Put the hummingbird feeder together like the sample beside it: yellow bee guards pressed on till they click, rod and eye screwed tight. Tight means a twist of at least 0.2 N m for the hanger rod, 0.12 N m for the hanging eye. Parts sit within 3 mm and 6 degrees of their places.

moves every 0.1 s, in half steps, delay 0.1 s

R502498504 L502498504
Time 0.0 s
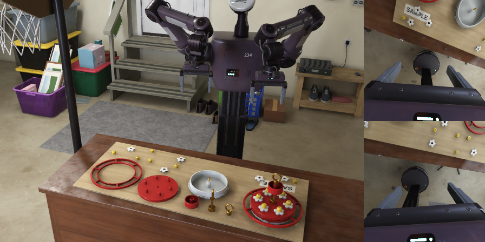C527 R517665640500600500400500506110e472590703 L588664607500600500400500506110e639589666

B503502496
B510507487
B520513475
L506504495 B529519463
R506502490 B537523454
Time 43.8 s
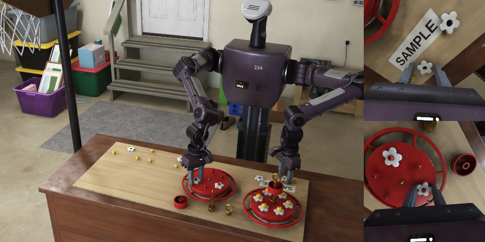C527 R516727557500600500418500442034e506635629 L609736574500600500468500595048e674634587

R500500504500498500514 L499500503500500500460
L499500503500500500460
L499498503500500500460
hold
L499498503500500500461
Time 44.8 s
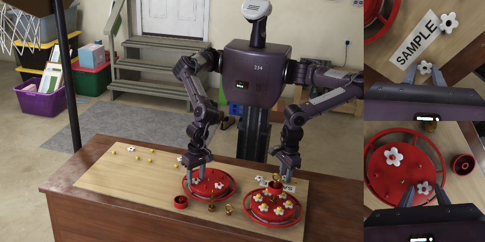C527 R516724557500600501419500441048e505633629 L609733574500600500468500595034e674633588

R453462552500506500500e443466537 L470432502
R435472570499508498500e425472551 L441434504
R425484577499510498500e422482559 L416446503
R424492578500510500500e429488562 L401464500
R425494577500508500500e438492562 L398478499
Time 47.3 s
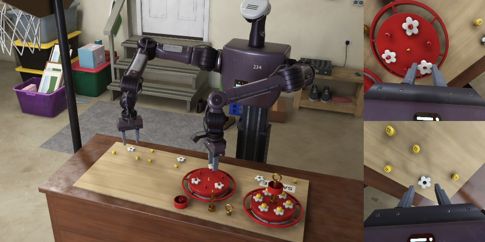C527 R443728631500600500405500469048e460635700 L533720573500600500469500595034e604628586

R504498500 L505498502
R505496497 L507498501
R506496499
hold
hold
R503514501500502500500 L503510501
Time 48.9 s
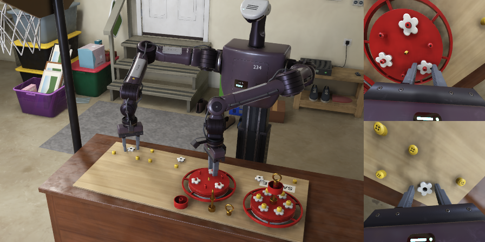C527 R443736630500600500404500472048e459638697 L534727573500600500469500595034e603632586

R503496501500500500460
hold
R504498503
R504498503500500500460
hold
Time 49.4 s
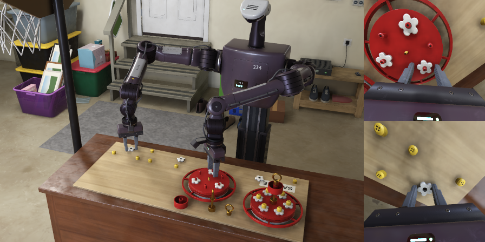C527 R443736630500600500404500472034e459638697 L534726573500600500469500595048e603632586

hold
R503496501
R503486501 L503484501
R506472499 L507466501
R523454488500502500500 L527450504499500503500
R545440474500504500500 L550442505498500505500e560462485
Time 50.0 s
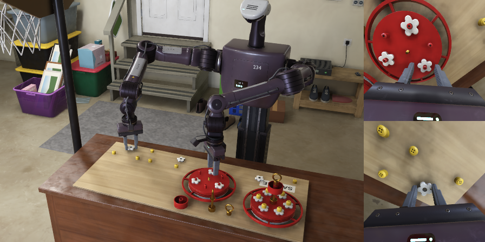C527 R444732630501600500404501472034e459637698 L534722573500600500469500595048e607628585

R570446457501506502500 L579454504497500508500e590466478
R586460444501506502500 L599472504497502511500e612480477
R591476441500508500500 L606488503498502513500e624494483
R593484440499508498500 L604496504498500513500e622502492
R590488439499508498500 L603506507497500511500
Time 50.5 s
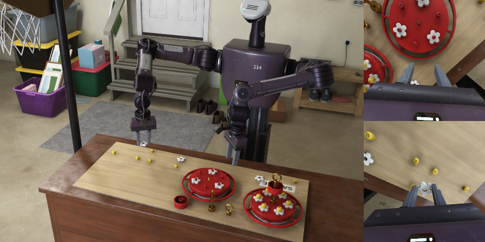C527 R464722616500600500402500478034e461632685 L558713573490599497470500595048e640623580

R589492442500508500500e522484421 L599516509497500511500
R591494441500506500500e527486418 L590536507498500510500
R592496438500506500500e532490418 L575554506497500508500
R592498438499508498500e543482414 L549558504498500505500
R592498438499508498500e549480418 L522548502
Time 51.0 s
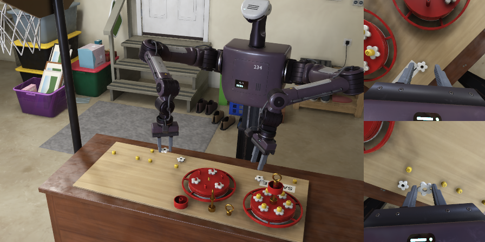C527 R489720599500600501401500485034e469628664 L581723575481598494470500595048e665631584

R590498439498508501500 L508526503
R588500440498508501500 L501506502
R588498440499508498500
R589498442499508498500
R592498443500508500500e581496431
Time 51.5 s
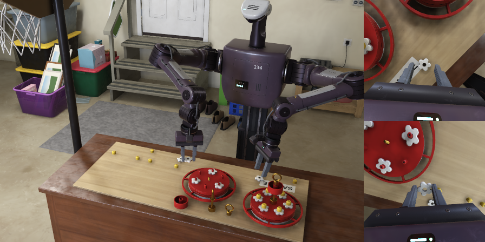C527 R514720582500600501400500493034e485628643 L583728575480598494470500595048e665633584

R591498441498506501500e592488434
R590498439498506501500e595504439
R586498444498508501500e592516447
R567498456497506499500e577514462
R547498469499504498500e559512476 L497498504
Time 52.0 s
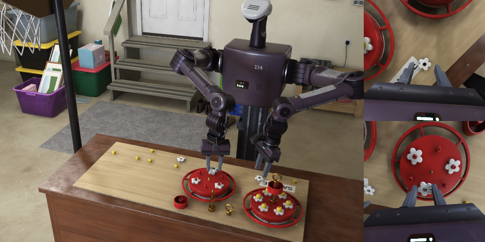C527 R538720565500600500400500500034e509629629 L583728574480598494470500595048e665632584

R522498486e536512486
hold
hold
hold
hold
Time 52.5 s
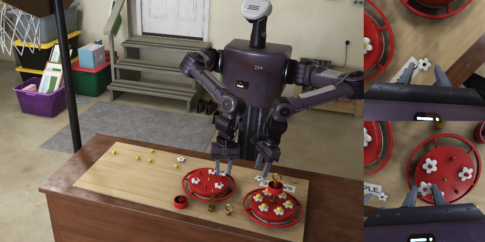C527 R543720562500600500400500501034e512630627 L582728575480598494470500595048e665633583

hold
R498500505 L499500503
R497500506 L497500504
R496500505 L496498505
hold
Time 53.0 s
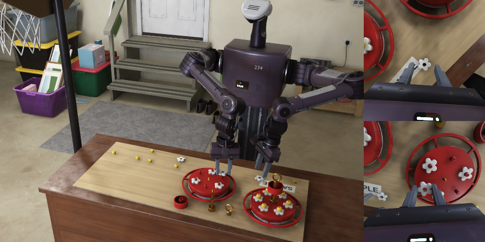C527 R543720562500600500400500501034e512630627 L582728575480598494470500595048e665633583

hold
hold
R501510506 L502516504
R500522509 L500532504
R499528507 L499536503500502500500
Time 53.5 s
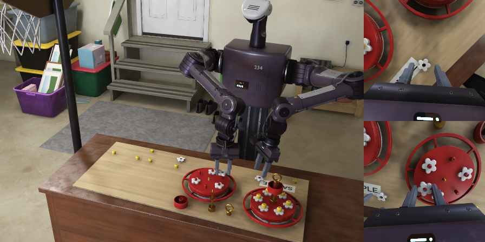C527 R543722562500600500400500501034e512631627 L583730575480598494470500595048e664634583

R497526504 L499530503
R499516503 L499516503
L500504504
hold
hold
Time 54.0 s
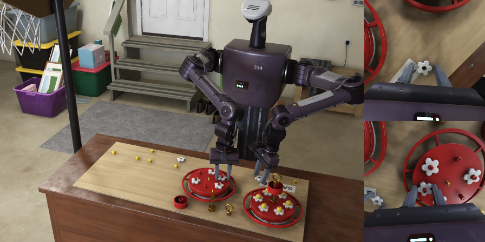C527 R543727562500600500400500501034e512633627 L583736575480598494471500596048e664637582

hold
hold
L496498502
hold
hold
hold
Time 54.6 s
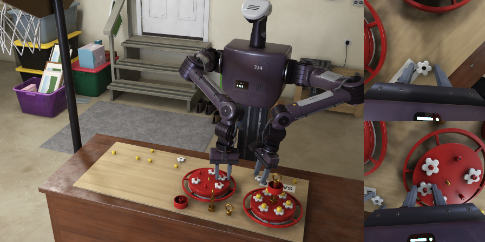C527 R543727562500600500400500501034e512633627 L582736575480598494471500596048e663637582

R498498505498500501514 L499498503500500500460
L499498503500500500460
R499498503500500500500 L499498503500500500460
R499500503 L499498503500500500460
L499498503500500500465
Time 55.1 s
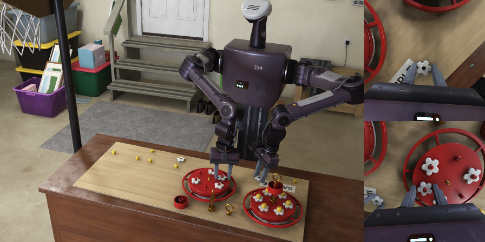C527 R543727562500600500400500501048e512633627 L582736575480598494471499596034e663637582

hold
R497490504
R497474504
R490462515500494500500 L499492503
R475460534500484500500 L499480503
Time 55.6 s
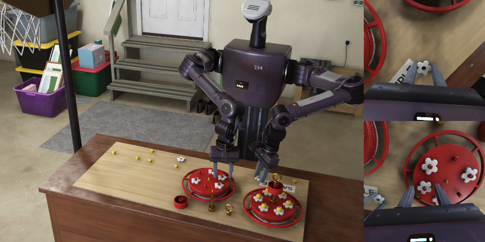C527 R542722563500600500400500499048e510631628 L582735575480598495471499596034e664636582

R459466551500474500500 L492460502e496478502
R448478561500468500500 L480436497499504498500e489464501
R444488565500464500500 L461430486499512498500
R442492566502464499500e443476546 L436438473500520500500
R445496563502464499500e448478547 L420456463500526500500
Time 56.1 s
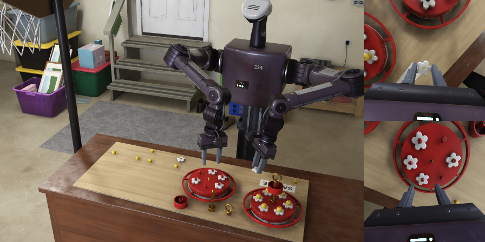C527 R528717579500600500405500470048e493622640 L574720571480598496479500598034e658629582

R445498563500464500500e449484549 L411474459500528500500
R445500563500464500500e450488551 L406486459498528501500
R446500565500464500500e455490553 L404492460498528501500
R447504566500464500500e458492554 L406496459498530501500
R446508565500464500500 L408498458498530501500
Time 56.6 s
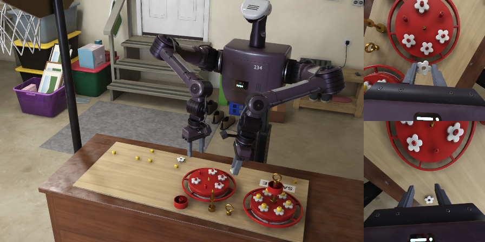C527 R513717595500600499421500439048e478618655 L548717559480598502507499600034e631626579

R447518562503466501500 L408502458498528501500
R448532561501466502500e462522549 L411508459500528500500
R461540550500472500500e466536538 L424510463500524500500
R476542533500484500500 L445512472498518501500
R491532514501492502500 L469508484496510502500
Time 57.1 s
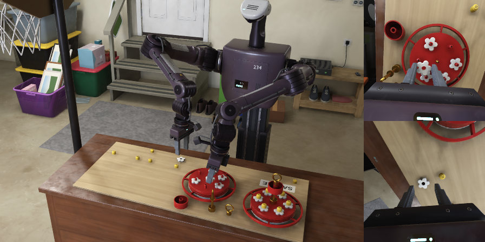C527 R501726609500600500440500420048e469624668 L526719549481598507531499595034e601632587

R502514504
L508500498
L508500503501500502500
R502498504
R499508503 L502506504
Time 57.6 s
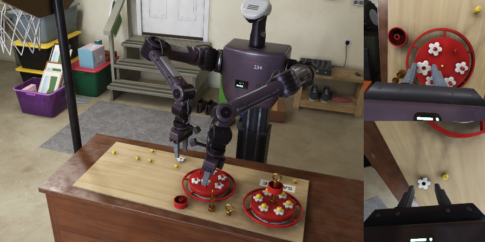C527 R501728609500600500441500419048e469625667 L524720548480598507532500595034e600633588

R503524501500502500500e494530492 L504518503
R505534502500504500500e493538490 L507526501
R505532502500504500500 L507528501
R506522499 L506524503
R504510500500502500500
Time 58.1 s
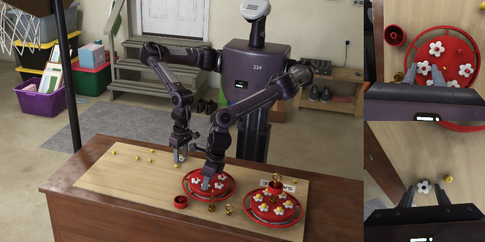C527 R501736609500600500439500420048e468631665 L524726548480598507532500595034e599637587

hold
hold
hold
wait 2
R505498502 L508500503
R507496501 L510500502
